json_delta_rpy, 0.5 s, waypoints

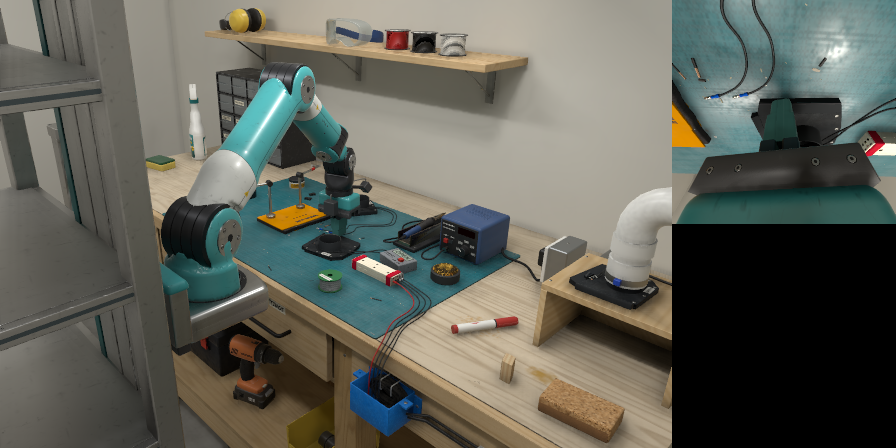R 717 81 933, 0 0 -100, 22 -97 0, 0. Camera -213 -917 1537, 62 68 -39, 73 -68 0

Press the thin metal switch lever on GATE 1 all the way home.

{"arm": {"position": {"x": 0.0, "y": -0.1, "z": 25.0}, "rotation": {"roll": 0.0, "pitch": 0.0, "yaw": -0.5}}}
